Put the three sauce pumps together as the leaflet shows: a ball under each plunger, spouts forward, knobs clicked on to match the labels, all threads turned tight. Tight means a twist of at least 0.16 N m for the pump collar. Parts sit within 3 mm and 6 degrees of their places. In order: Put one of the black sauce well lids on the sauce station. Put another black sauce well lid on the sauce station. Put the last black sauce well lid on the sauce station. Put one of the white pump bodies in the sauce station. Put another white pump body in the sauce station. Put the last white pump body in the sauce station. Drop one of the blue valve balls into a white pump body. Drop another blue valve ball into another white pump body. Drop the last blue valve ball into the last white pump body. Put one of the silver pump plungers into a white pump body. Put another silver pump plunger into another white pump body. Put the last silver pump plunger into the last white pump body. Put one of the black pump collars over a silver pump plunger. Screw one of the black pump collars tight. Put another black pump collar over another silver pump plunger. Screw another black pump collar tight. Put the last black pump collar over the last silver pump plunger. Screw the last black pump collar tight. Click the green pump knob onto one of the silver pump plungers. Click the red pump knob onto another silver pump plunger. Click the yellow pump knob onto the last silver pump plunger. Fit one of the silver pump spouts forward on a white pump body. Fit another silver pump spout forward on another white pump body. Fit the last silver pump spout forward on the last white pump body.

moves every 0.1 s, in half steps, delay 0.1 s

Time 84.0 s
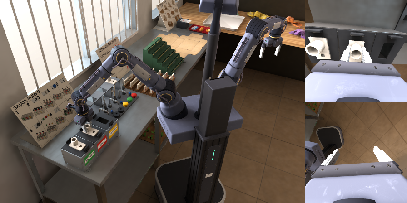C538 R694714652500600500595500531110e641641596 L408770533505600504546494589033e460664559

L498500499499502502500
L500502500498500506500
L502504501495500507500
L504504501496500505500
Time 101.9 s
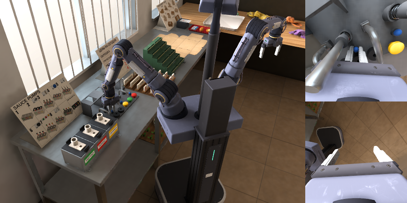C538 R694714652500600500595500531110e641642596 L431800609501600500584500554016e460671592

L499432496499498502500
L493418489500496500500
L479410476500494500500
L461414459500492500500
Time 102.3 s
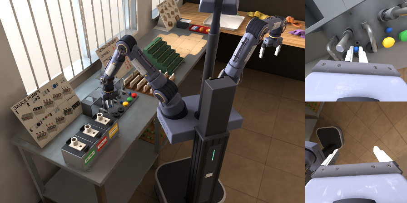C538 R694714652500600500595500531110e641642596 L429784607500600500583500556016e467660585

L444428441500488500500
L433450430501486498500
L427466422500484500500
L424476419500486500500
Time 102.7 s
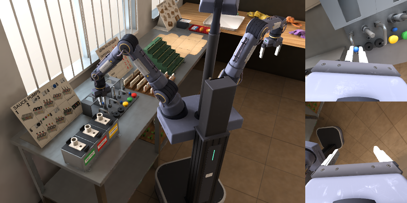C538 R694714652500600500595500531110e641642596 L418773596500600500578499563016e469657578

L428480414500486500500
L431482411500486500500
L439482407499486502500
L449484404499486502500
